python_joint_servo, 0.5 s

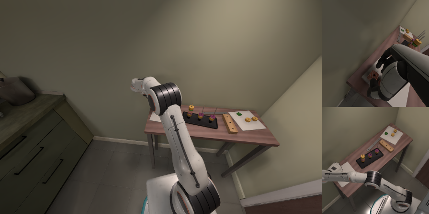R joints -15 40 78 -65 87 105, 729 21 37, 17 -2 -98, -11 -99 0, 24, tips 24 35 155, 24 98 156, 9 62 105, -14 57 94, -31 55 84. Torso joints 491. Base. Camera 23 140 682, 71 -15 -69, -21 -98 0
arm.servo_j([-0.255, 0.693, 1.364, -1.139, 1.515, 1.831])
arm.gripper.move(0.024)
arm.move_thumb(0.024, 0.035, 0.155)
arm.move_index(0.024, 0.098, 0.156)
arm.move_middle(0.009, 0.062, 0.105)
arm.move_ring(-0.014, 0.057, 0.094)
arm.move_little(-0.031, 0.055, 0.084)
torso.move(0.491)
base.move(0.000, 0.000, 0.000)

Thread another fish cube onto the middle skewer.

arm.servo_j([-0.255, 0.720, 1.359, -1.136, 1.513, 1.864])
arm.move_thumb(0.023, 0.035, 0.154)
arm.move_index(0.023, 0.098, 0.156)
arm.move_middle(0.009, 0.062, 0.104)
arm.move_ring(-0.014, 0.058, 0.093)
arm.move_little(-0.030, 0.055, 0.084)
